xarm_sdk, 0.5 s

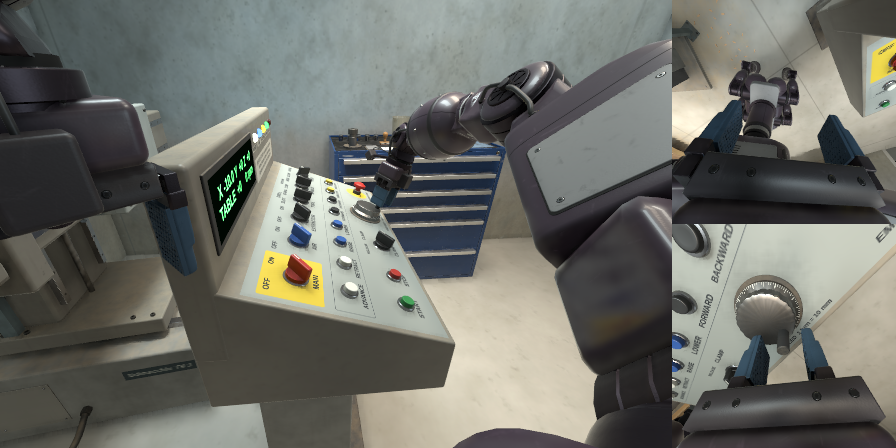R 625 -715 972, 23 25 -94, 3 -97 -25, 42. L 453 -77 1160, 0 0 -100, 0 -100 0, 94. Camera 250 -70 1272, 57 -68 -45, -77 -64 0
right.set_servo_cartesian([624.5, -715.4, 972.2, -165.2, -13.6, -1.5])
right.set_gripper_position(379)
left.set_servo_cartesian([453.3, -77.3, 1160.0, -180.0, 0.0, 0.0])
left.set_gripper_position(850)

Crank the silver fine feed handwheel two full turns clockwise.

right.set_servo_cartesian([625.9, -713.3, 965.2, -165.3, -13.6, -1.8])
right.set_gripper_position(99)
left.set_servo_cartesian([452.7, -76.7, 1160.3, -180.0, 0.0, 0.1])
